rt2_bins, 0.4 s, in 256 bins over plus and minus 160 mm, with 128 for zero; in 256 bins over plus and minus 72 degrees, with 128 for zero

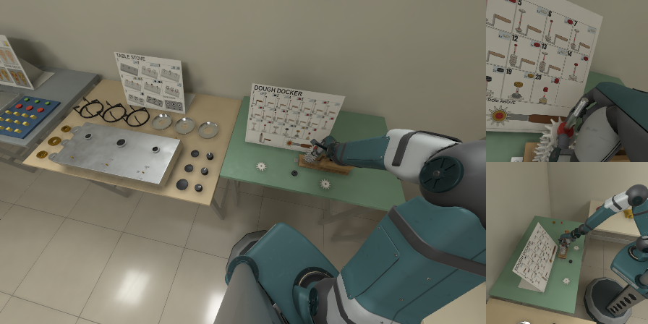R 498 311 126, -5 32 -94, 99 15 0, 8, tips 18 30 106, 18 62 108, 6 44 67. Base. Head 50 62. Camera -18 222 763, 30 36 -88, 76 -65 0

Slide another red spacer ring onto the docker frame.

0 128 128 127 128 128 128 210 128 123 129 127 134 128 128 128 128 128 128 128 128 128
